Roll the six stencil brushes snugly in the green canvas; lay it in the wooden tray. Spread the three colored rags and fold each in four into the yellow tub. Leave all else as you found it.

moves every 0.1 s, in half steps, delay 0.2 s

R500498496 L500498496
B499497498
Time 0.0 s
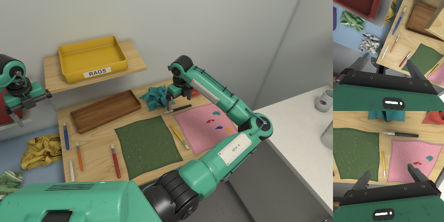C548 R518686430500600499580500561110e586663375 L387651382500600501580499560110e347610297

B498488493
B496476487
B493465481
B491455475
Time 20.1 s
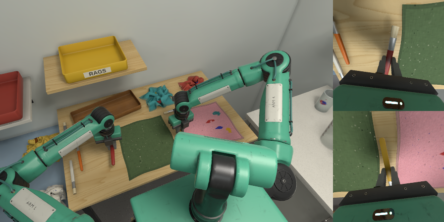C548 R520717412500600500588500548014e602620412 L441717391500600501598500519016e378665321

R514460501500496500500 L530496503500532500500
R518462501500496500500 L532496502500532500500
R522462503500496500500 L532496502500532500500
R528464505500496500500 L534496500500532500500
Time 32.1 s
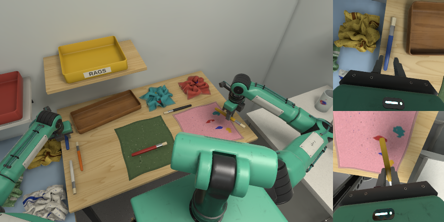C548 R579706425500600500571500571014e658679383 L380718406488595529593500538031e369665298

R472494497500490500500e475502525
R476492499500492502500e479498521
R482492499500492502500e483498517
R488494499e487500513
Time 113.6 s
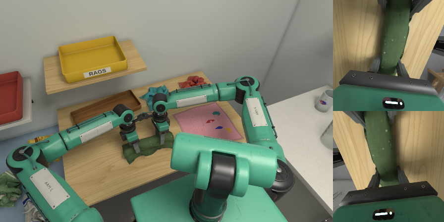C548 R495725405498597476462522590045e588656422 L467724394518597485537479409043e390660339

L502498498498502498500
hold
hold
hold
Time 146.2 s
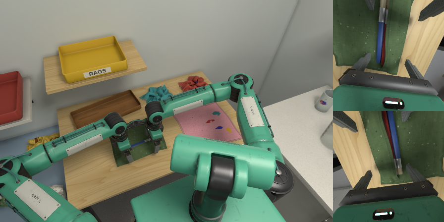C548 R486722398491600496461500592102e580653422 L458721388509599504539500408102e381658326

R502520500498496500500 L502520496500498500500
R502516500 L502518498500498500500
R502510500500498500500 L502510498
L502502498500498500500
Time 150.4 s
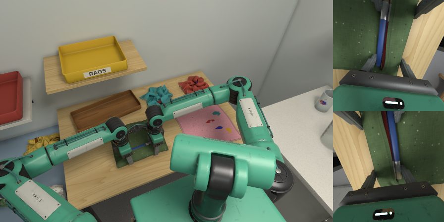C548 R487726395493599490460506591071e580656422 L459726384512599499540494408068e381660326

R500490502486502495500 L502492502486500495500
R500492502486502495500 L500492500488500493500
R500492502488502495500 L500494502488500493500
R500492502488502495500 L500492502486500495500
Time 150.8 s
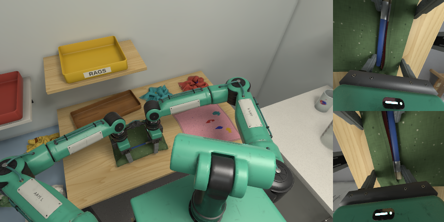C548 R487725396498598479461518590071e579658422 L459724385516598488539483410068e382661328

R498492502486502495500 L500492502486500495500
R500494504486500495500 L500492502486500495500
R500494504488500495500 L500494502488500495500
R500494502490502496500 L500494502490500495500
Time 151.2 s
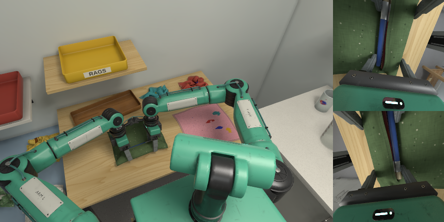C548 R486724397502595469462529588071e578660422 L458723386521595478538471412068e383662330

R500494502492502496500 L500494500492500496500
R500496502494502498500 L500496500494500498500
L502498498496500498500
L502498498
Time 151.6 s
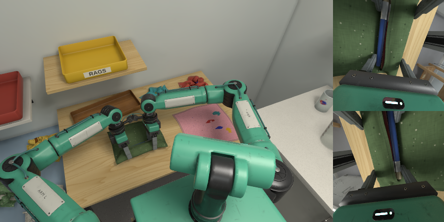C548 R486723398505592462463537585071e576661422 L458722386524593471537464414068e385663332

hold
hold
hold
hold
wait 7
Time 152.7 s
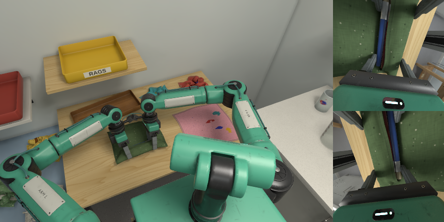C548 R486723398505592461463537585071e576662422 L458722387524592470537463415068e385663332

hold
hold
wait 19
R500500500506500502500e498490500 L502500498506500502500
R500502500512500503500 L502502496512500505500
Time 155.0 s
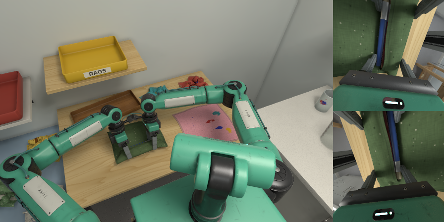C548 R486723398505592461463537585071e576662422 L458722387524592470537463415068e385663332

R502502498518502507500 L504504494518500507500
R502504498524502509500 L504506496522500509500
R500506498527502511500 L502506498525500511500
R500508498525504511500 L502506498525502511500
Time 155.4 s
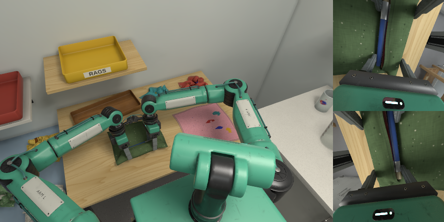C548 R486724398502595469462530587071e577659422 L458723386521595478538471412068e384662330

R500508498523504511500 L502506498523502511500
R500506500522504509500 L502506498520502509500e496494492
R500504500518504507500 L502504498516502505500
R500502498512502505500 L502502498512502503500
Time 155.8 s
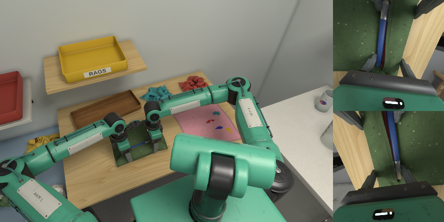C548 R486726397494599486461510591071e579657422 L458725386513599495539490409068e382661327

R502502498506502504500 L504502498
hold
L504500498500500500500
hold
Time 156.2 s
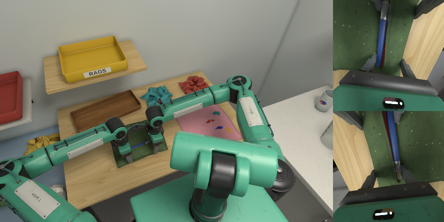C548 R486727397491599496461500592071e580655422 L458726386510599504539500408068e381661326

hold
hold
L502498498
hold
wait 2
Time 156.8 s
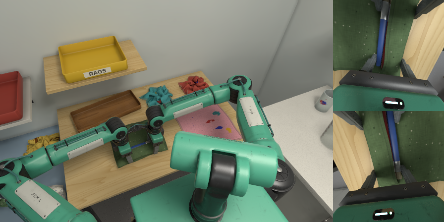C548 R486727397490599496461500592071e580655422 L458726386510599504539500408068e381661326

hold
R500500500
hold
L502498498
R500500500502502500517 L502498498500500500519
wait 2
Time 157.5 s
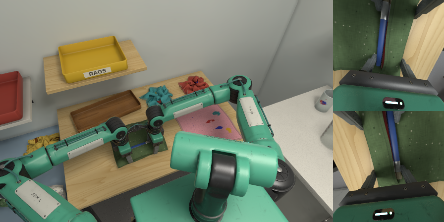C548 R486727397490599496461500592071e580655422 L458726386509599504539500408068e381661326

R502498498
hold
R502490498 L502492498
R502484498 L502484498500502500500
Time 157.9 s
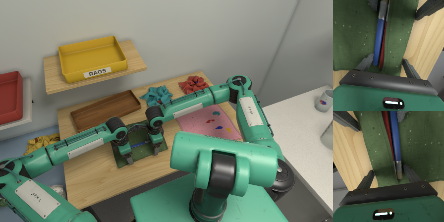C548 R486727397490599497462500592088e580655422 L458726386509599504539500408087e381661326

R502474498 L502476498
R502468500 L502470500
R500468500 L500468502
R500470502 L500468502
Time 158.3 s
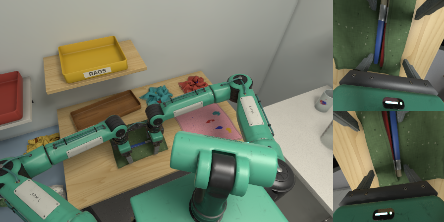C548 R486723397490599497462499593088e580653422 L458722386510599504538500407087e381659326

R500476502 L500476502
R500482502 L500482502
R500490500 L500490500
hold
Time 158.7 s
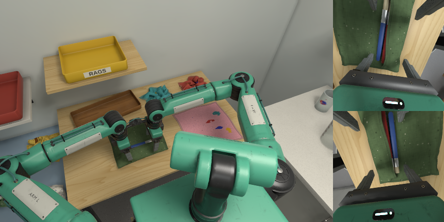C548 R486717398490599497462500593088e581651422 L458717387510599504538500407087e381657326

hold
R514500507502502498460 L488500497498500504460
R525502517502500494460 L472502493496500506460
R531502520502500492460 L466502492496500508460
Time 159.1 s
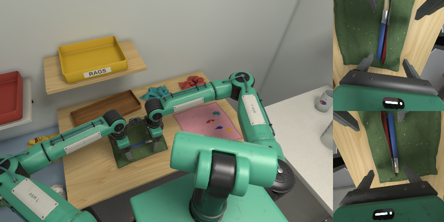C548 R486717398491600497462499593086e581650422 L458716387509599504538500407087e381656326

R529502521504500492479 L466502492496500508473
R531502520504500490500 L468502494496500508500
R529502519504500492500 L470502493498500508500
R519500513502500494500 L480500495498498506500
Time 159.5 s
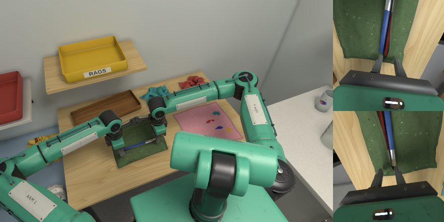C548 R492718403496600499462500593033e584650422 L450717386504600501538499407034e379656323

hold
hold
hold
R502502498500500500494 L500502496500502500494
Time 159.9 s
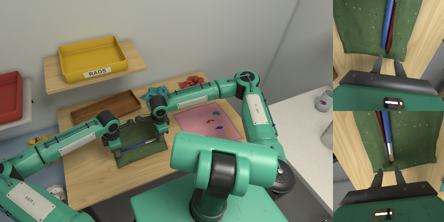C548 R495718406500600500462501593033e586649422 L446717385500600500539499408034e379655322

R504508500498500500500 L498506494
R506512500 L496510492498500500500
R506514502496500498500 L496514492496500498500
R504516500496500498500 L496516492494500498500
R502516500496500498500 L498516492
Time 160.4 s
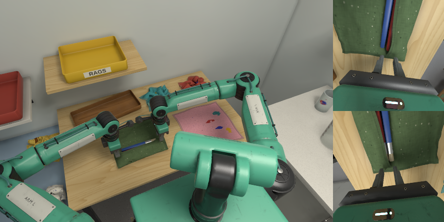C548 R495720406500600499462501593027e586650422 L446719385500600499538499408028e378656321

R502516500 L500516494498500500500
R502516498 L502516498
R502514498 L502514500
R502512498 L502514498
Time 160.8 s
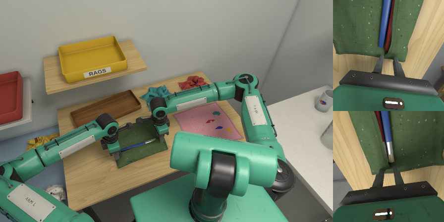C548 R496723406502600496462505592027e586653422 L445723383501600496538496408028e378658321

R502510500 L502512498
R502508500 L502508498
hold
R502500498
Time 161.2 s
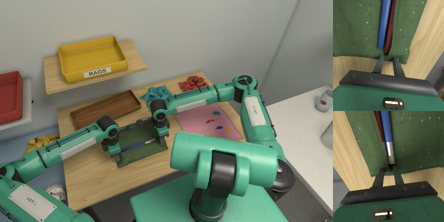C548 R496726406502600496462505592027e585654422 L445726383501600496538496408028e378660321

hold
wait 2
R502500498 L500500500
R502502498
R502502498 L502502498
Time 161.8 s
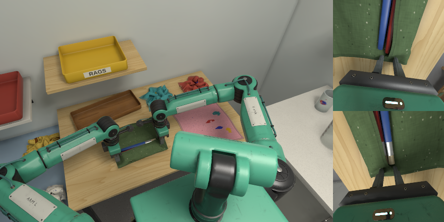C548 R496727406502600496462505592027e586655422 L445727383501600496538496408028e378660321

R502502498 L502502498
R502502498 L502502498
hold
hold
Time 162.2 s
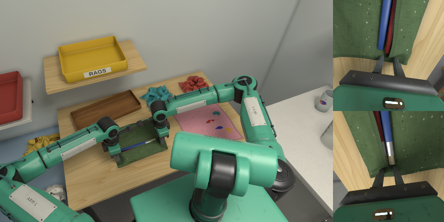C548 R496728406502600496462505592028e586655422 L445727384501600496538496408028e378660321

R500502500498498500497 L502502498498500500497
R500502502 L500502500
R500500502500500500497 L500502502500500500497
R500502502 L500502502
R500502502500500500497 L500500502500500500497
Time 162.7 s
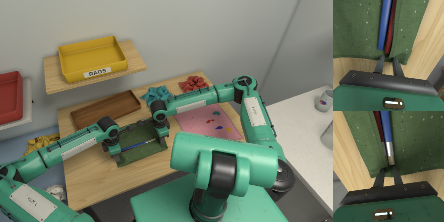C548 R496728406502600495461505592024e585656422 L445727384501600495538495408025e378660321

R500500502 L498502504
R500500502500500500497 L498502504500500500497
R498502504
R498502504500500500497 L500500502500500500497
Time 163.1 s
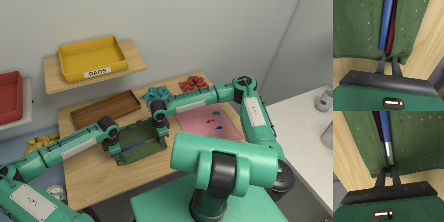C548 R496728407502600495461505592019e585656422 L445727384501600496538495408018e379660322

hold
R500500502500500500497 L500502504500500500497
R500500504
R500502504500500500497 L498502502500500500497
